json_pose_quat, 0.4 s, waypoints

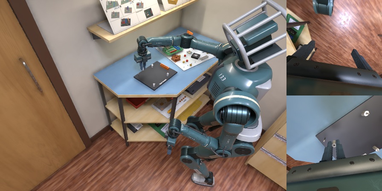R 608 -191 883, -1 0 -100, -72 -70 1, 12. L 290 229 670, 0 0 -100, 0 100 0, 110. Base. Camera 274 792 1697, 22 -65 -73, -95 -31 -2
{"right": {"position": [0.608, -0.191, 0.883], "rotation": [0.003, 0.921, -0.390, -0.003], "gripper": 0.012}, "left": {"position": [0.290, 0.229, 0.670], "rotation": [0.000, 0.000, -1.000, -0.001], "gripper": 0.110}, "base": [0.000, 0.000, 0.000]}

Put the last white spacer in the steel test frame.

{"right": {"position": [0.634, -0.166, 0.877], "rotation": [0.001, 0.936, -0.351, 0.000], "gripper": 0.006}}
